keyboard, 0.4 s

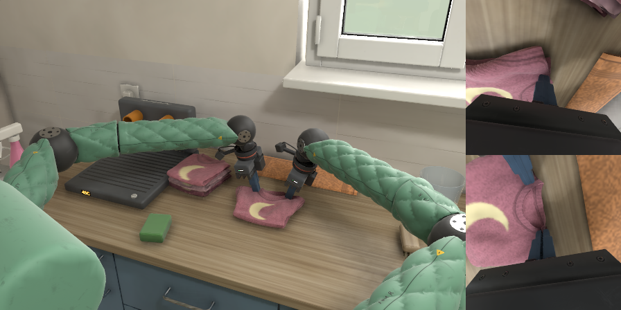R 158 718 1089, -23 94 26, 44 -14 89, 2. L 57 720 1134, 22 97 7, 41 -16 90, 0. Camera 744, -1 47 88, 100 2 0

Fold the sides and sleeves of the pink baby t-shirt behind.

R> a1 r8 s1 x2 L> a1 r8 s2
